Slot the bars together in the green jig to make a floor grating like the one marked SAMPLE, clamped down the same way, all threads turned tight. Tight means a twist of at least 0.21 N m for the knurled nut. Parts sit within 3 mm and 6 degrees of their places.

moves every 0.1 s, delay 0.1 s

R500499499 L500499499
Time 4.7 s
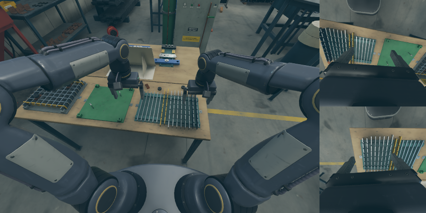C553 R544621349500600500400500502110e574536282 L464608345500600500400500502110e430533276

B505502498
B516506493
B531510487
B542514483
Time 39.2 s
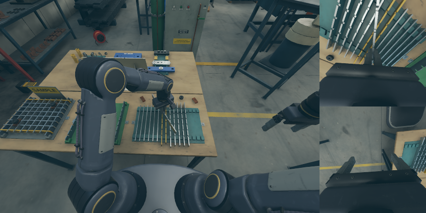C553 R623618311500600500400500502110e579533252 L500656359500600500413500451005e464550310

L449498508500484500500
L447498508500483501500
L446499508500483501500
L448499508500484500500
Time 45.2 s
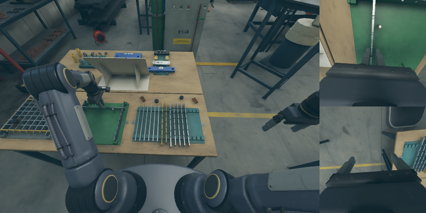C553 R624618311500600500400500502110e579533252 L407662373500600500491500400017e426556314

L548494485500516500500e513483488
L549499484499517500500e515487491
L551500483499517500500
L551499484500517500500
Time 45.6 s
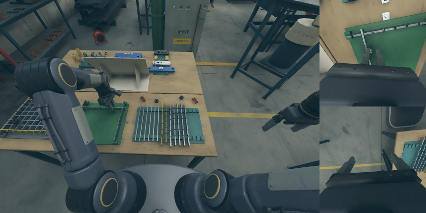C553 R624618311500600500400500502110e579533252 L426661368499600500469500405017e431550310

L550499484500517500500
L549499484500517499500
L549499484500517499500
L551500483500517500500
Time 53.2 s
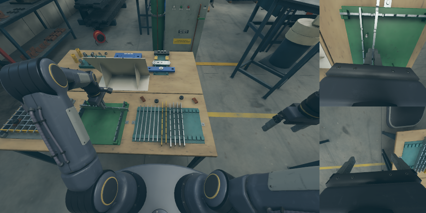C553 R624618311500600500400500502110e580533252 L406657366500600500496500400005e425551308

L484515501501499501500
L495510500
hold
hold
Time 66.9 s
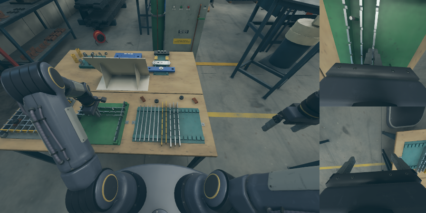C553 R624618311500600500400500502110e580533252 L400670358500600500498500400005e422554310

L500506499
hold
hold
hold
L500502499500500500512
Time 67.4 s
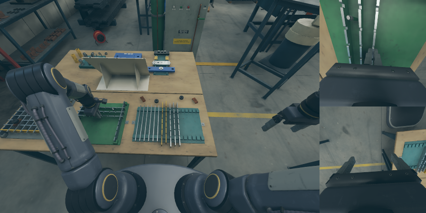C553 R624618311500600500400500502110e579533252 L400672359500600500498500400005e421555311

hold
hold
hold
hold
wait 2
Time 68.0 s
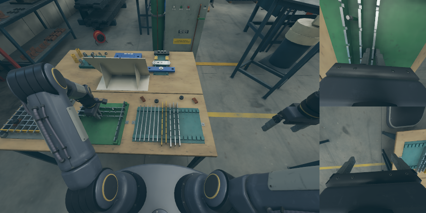C553 R624618311500600500400500502110e580533252 L400673358500600500498500400017e421555311

hold
L501486499
L504474499500501500500
L516471496500506500500e506482482
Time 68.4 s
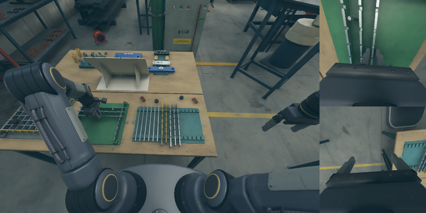C553 R624618311500600500400500502110e580533252 L401669358500600500498500400017e422554310

L531476493500511500500
L542485490500515500500
L547494489500518500500
L550498489500519500500
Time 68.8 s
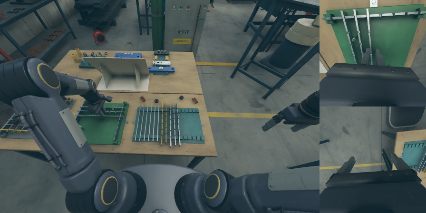C553 R624618311500600500400500502110e579533252 L418661355500600500476500403017e427545302

L549499490500518500500
L548500490500518500500
L549500489500519500500
L550500489500519500500
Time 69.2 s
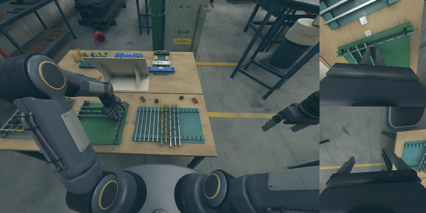C553 R624618311500600500400500502110e579533252 L436661352499600500454500411017e433543300

L549499489500518500500
L549499489499518500500
L548499489499518499500
L549500489500518499500
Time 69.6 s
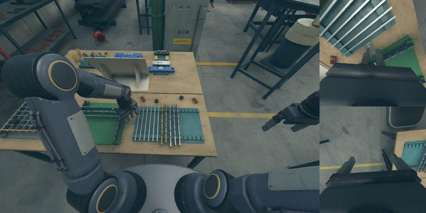C553 R624618311500600500400500502110e579533252 L460661347499600500429499430017e443541301

L548500490500518500500
L549500489500519500500
L548499490500518499500
L549499489500518499500
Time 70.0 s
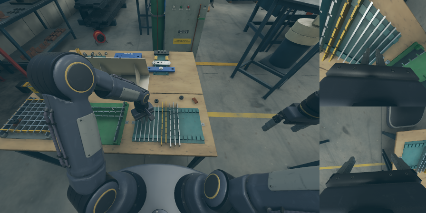C553 R624618311500600500400500502110e579533252 L479661344499600500414499449017e450542302

L547500489500518500500e520506506
L548500490500518500500e521507507
L548499490500519499500
L549499489500519499500
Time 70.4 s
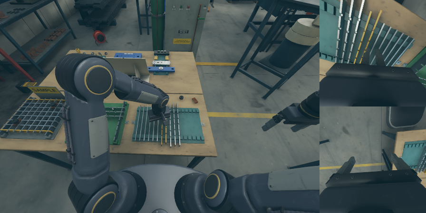C553 R624618311500600500400500502110e579533252 L503661339500600500402500478017e462545305

L548500489500518500500
L546501490500515500500
L541503491500511499500
L531507492500506499500
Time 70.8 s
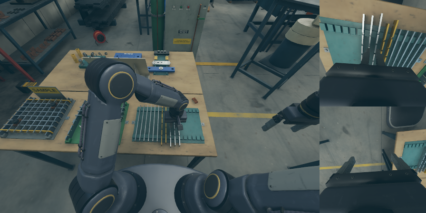C553 R623618311500600500400500502110e579533252 L523661335499600500400499500017e473549306

L520511494
L509508497
hold
hold
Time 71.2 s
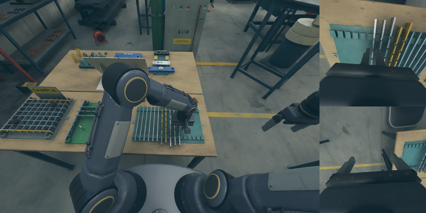C553 R623618311500600500400500502110e579533252 L529665334500600500400500502017e479552307

hold
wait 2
L498499500
hold
L498499499
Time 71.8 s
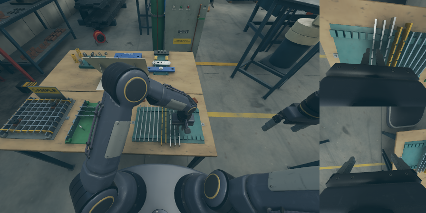C553 R623618311500600500400500502110e579533252 L528665334500600500400500502017e478552307

hold
hold
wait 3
L499505512
L500511525
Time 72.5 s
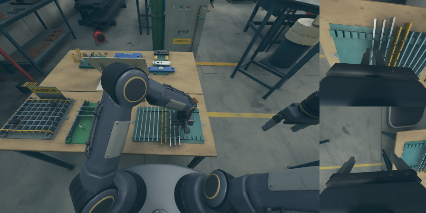C553 R623618311500600500400500502110e579533252 L528665335500600500400500502017e478553308

L500516533
L500517532
L500518525
L500515516501500499483
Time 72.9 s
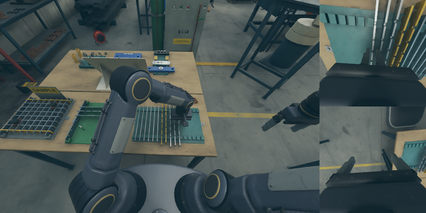C553 R623618311500600500400500502110e579533252 L528672348500600500400500502017e480562316

L500509508
L500503502
L499500499500500500500
hold
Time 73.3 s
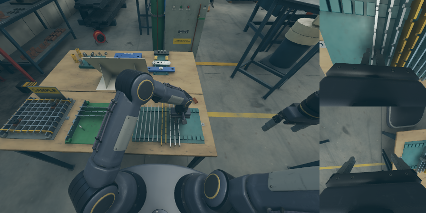C553 R623618311500600500400500502110e579533252 L529676352500600500400500502010e481564318

hold
hold
hold
L499486499
L498472499
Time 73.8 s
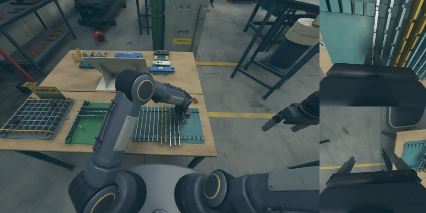C553 R623618311500600500400500502110e579533252 L528674351500600500400500502005e480563317

L494459499500497500500
L486456499500494500500
L470466500500488500500
L455482500500483500500
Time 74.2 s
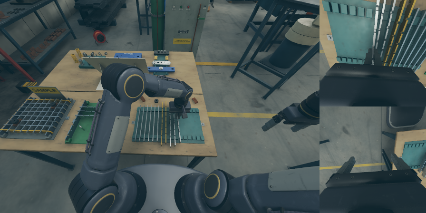C553 R623618311500600500400500502110e579533252 L522658351500600500400500492005e472553312

L447493499500481500500
L446497499500481500500
L446499499500481500500
L446498499500481500500e471490493
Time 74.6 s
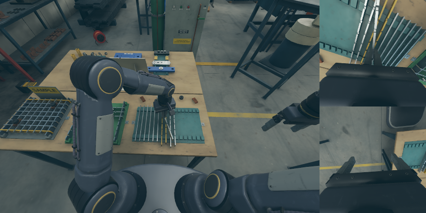C553 R623618311500600500400500502110e579533252 L499657351500600500407500464005e460546307

L446498499500481501500e472491492
L446498500500481501500
L448499499500482500500
L446499499500481500500
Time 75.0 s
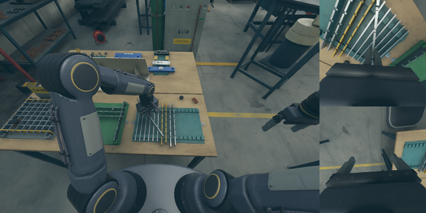C553 R624618311500600500400500502110e579533252 L480657351500600500418500442005e451543304

L447498499500481500500
L446498499500481500500
L447499499500481500500
L446499499500481501500
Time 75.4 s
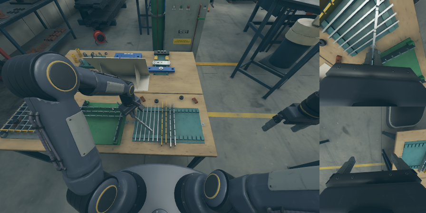C553 R624618311500600500400500502110e579533252 L454657351500600500441500419005e439541299

L446498499500481501500
L447498499500481500500
L446498500500481500500
L447499499500481500500
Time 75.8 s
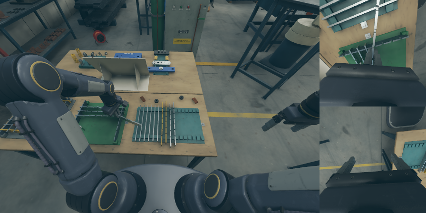C553 R624618311500600500400500502110e579533252 L434657350500600500463500407005e433541297

L446499499500481501500
L448499499501482501500
L450502499501484500500
L455506499500488500500
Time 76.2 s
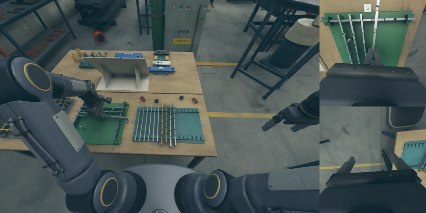C553 R624618311500600500400500502110e579533252 L411657350500600500490500400005e427542297

L470512499500494500500
L484516499
L494510499500500501500
hold
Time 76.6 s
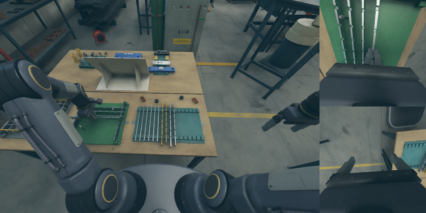C553 R624618311500600500400500502110e580533252 L400663350500600500498500400005e421547301

hold
hold
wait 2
L501499499
hold
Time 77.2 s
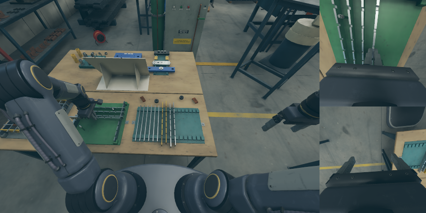C553 R624618311500600500400500502110e580533252 L400663350500600500498500400005e422547301

hold
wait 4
L501502500
L501507500
L500509499
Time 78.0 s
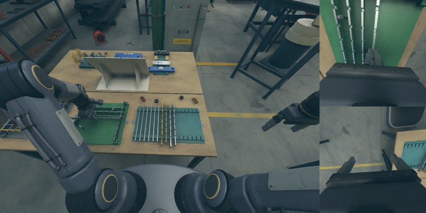C553 R624618311500600500400500502110e579533252 L400665350500600500498500400005e421548302

L500509499
L501508499
L501508499
L501509499
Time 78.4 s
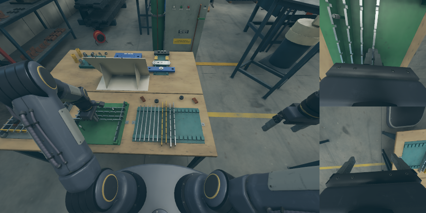C553 R624618311500600500400500502110e580533252 L400669350500600500498500400005e421550305

L501511499
L501507499
hold
hold
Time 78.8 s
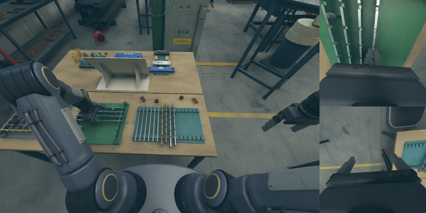C553 R624618311500600500400500502110e580533252 L400672350499600500498500400005e421552306

hold
L501502499500500499512
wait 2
L500501499
hold
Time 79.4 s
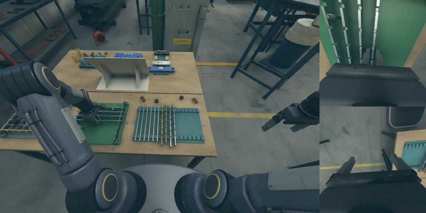C553 R624618311500600500400500502110e580533252 L400673350500600500498500400017e420552307

hold
hold
hold
L500487499
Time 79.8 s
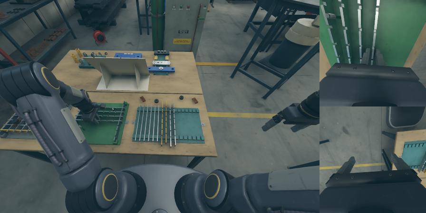C553 R624618311500600500400500502110e579533252 L400673350500600500498500400017e420552306

L503475499500501500500
L516471497500506500500
L530476495500512500500
L540485494500516500500
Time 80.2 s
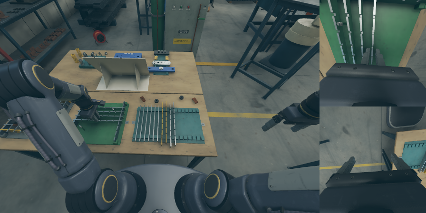C553 R624618311500600500400500502110e580533252 L407662349500600500489500401017e424545300

L545494493500517500500
L546498493500518500500
L547499492500519500500e511494496
L547499492500518500500e511496498
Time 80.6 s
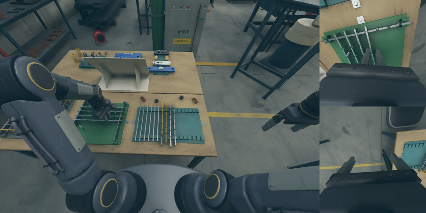C553 R624618311500600500400500502110e579533252 L427661347500600500463500407017e429541297

L546500493500518500500
L546500493500518500500
L546499492500518499500
L547499492500518499500
